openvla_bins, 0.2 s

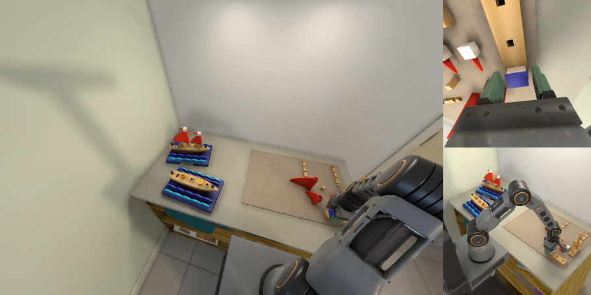R 517 306 686, 0 70 71, -26 69 -68, 53. Base. Camera 1556, 0 -70 -71

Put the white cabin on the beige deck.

128 130 131 128 128 128 143 128 128 128
